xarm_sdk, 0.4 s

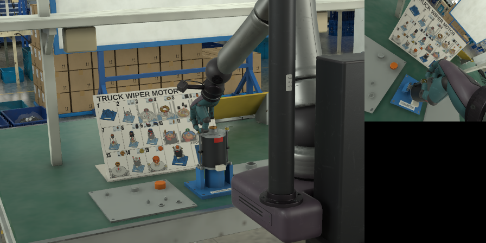R 561 62 181, 1 -1 -100, 100 -2 1, 5, tips 17 32 106, 18 62 108, 6 43 72, -10 41 64, -22 39 58. Base. Camera -1074 771 662, 90 -36 -24, -38 -93 -3
arm.set_servo_cartesian([561.1, 62.2, 180.9, 179.6, 0.5, 89.1])
arm.set_gripper_position(47)
arm.move_thumb(17.2, 32.3, 106.2)
arm.move_index(18.1, 62.1, 107.7)
arm.move_middle(6.3, 43.2, 71.9)
arm.move_ring(-9.9, 40.8, 64.2)
arm.move_little(-21.8, 39.4, 58.1)
base.move(0.0, 0.0, 0.0)

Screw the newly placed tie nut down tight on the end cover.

arm.set_servo_cartesian([563.4, 62.1, 180.1, 179.1, 0.1, 120.7])
arm.set_gripper_position(50)
arm.move_thumb(17.2, 32.0, 106.6)
arm.move_index(18.2, 62.6, 108.0)
arm.move_middle(6.3, 43.3, 73.4)
arm.move_ring(-9.9, 39.8, 65.9)
arm.move_little(-20.8, 39.4, 59.1)
base.move(0.1, -0.2, 0.0)
